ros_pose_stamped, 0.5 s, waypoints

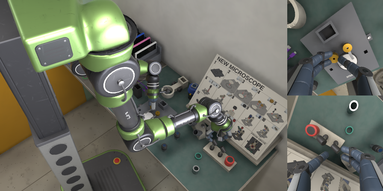R 539 -250 845, 0 0 -100, -79 61 0, 30, tips 0 -24 146, 12 23 147, -12 23 146. L 383 88 783, 0 1 -100, -40 -91 -1, 13, tips 0 15 144, 12 -15 146, -12 -15 146. Base. Camera -59 -692 1991, 28 56 -78, 89 -45 0
right_pose: {position: {x: 0.5387, y: -0.2503, z: 0.8449}, orientation: {x: -0.442, y: 0.897, z: -0.001, w: 0.000}}
right_gripper: {position: 0.0302}
right_thumb: {thumb_x: 0.0000, thumb_y: -0.0243, thumb_z: 0.1455}
right_index: {index_x: 0.0115, index_y: 0.0233, index_z: 0.1469}
right_middle: {middle_x: -0.0115, middle_y: 0.0228, middle_z: 0.1462}
left_pose: {position: {x: 0.3832, y: 0.0883, z: 0.7835}, orientation: {x: -0.978, y: 0.207, z: 0.002, w: 0.007}}
left_gripper: {position: 0.0132}
left_thumb: {thumb_x: 0.0000, thumb_y: 0.0151, thumb_z: 0.1441}
left_index: {index_x: 0.0115, index_y: -0.0148, index_z: 0.1455}
left_middle: {middle_x: -0.0115, middle_y: -0.0155, middle_z: 0.1461}
base: {forward: 0.0000, left: 0.0000, turn_left: 0.000}

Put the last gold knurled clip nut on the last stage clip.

right_gripper: {position: 0.0299}
right_thumb: {thumb_x: 0.0000, thumb_y: -0.0240, thumb_z: 0.1456}
right_index: {index_x: 0.0115, index_y: 0.0240, index_z: 0.1469}
right_middle: {middle_x: -0.0115, middle_y: 0.0231, middle_z: 0.1463}
left_pose: {position: {x: 0.3846, y: 0.0898, z: 0.7724}, orientation: {x: -0.978, y: 0.207, z: -0.003, w: 0.010}}
left_gripper: {position: 0.0000}
left_thumb: {thumb_x: 0.0000, thumb_y: 0.0028, thumb_z: 0.1390}
left_index: {index_x: 0.0115, index_y: -0.0044, index_z: 0.1417}
left_middle: {middle_x: -0.0115, middle_y: -0.0020, middle_z: 0.1409}
